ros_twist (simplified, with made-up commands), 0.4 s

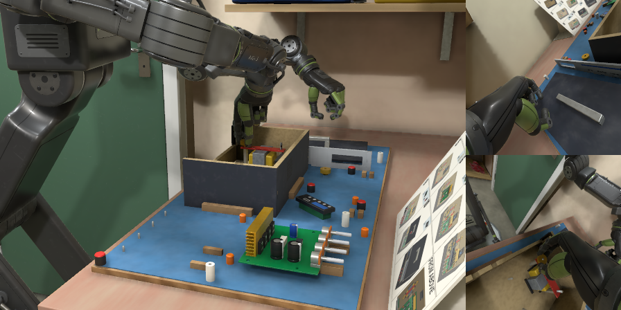R 388 18 90, -1 0 -100, -32 95 0, 14, tips 11 36 123, 25 62 125, 6 67 125, -9 41 58, -21 40 52. L 582 240 86, 13 -12 -98, -75 63 -17, 11, tips 18 -28 106, 18 -66 108, 6 -43 74, -10 -40 66, -22 -39 60. Base. Camera 501 -1087 390, -12 95 -29, 99 12 -1

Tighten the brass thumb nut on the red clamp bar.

right_twist: {linear: {x: -0.002, y: 0.003, z: 0.002}, angular: {x: 0.00, y: -0.02, z: -1.10}}
right_gripper: {position: 0.000}
right_thumb: {thumb_x: 0.005, thumb_y: 0.002, thumb_z: -0.001}
right_index: {index_x: -0.001, index_y: -0.002, index_z: -0.002}
right_middle: {middle_x: 0.000, middle_y: 0.000, middle_z: 0.000}
right_ring: {ring_x: -0.002, ring_y: 0.002, ring_z: -0.002}
right_little: {little_x: -0.001, little_y: 0.003, little_z: -0.004}
left_twist: {linear: {x: 0.000, y: 0.001, z: 0.000}, angular: {x: 0.00, y: 0.00, z: 0.00}}
left_gripper: {position: 0.011}
left_thumb: {thumb_x: 0.000, thumb_y: 0.000, thumb_z: 0.000}
left_index: {index_x: 0.000, index_y: 0.000, index_z: 0.000}
left_middle: {middle_x: 0.000, middle_y: 0.000, middle_z: 0.000}
left_ring: {ring_x: 0.000, ring_y: 0.000, ring_z: 0.000}
left_little: {little_x: 0.000, little_y: 0.000, little_z: 0.000}
cmd_vel: {linear: {x: 0.000, y: 0.000}, angular: {z: 0.000}}
